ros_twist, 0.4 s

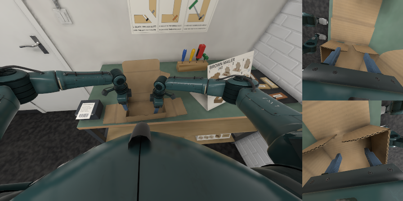R 479 -62 38, 1 12 -99, -100 1 -1, 70. L 489 116 87, 5 0 -100, 100 2 5, 72. Base. Head -4 51. Camera 100 -7 585, 62 -5 -78, -8 -100 0

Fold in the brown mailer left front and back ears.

right_twist: {linear: {x: -0.005, y: -0.010, z: 0.170}, angular: {x: -0.04, y: 0.00, z: -0.16}}
right_gripper: {position: 0.038}
left_twist: {linear: {x: 0.000, y: 0.000, z: 0.000}, angular: {x: 0.00, y: 0.00, z: 0.00}}
left_gripper: {position: 0.073}
cmd_vel: {linear: {x: 0.000, y: 0.000}, angular: {z: 0.000}}
head: {pan: 0.00, tilt: 0.00}
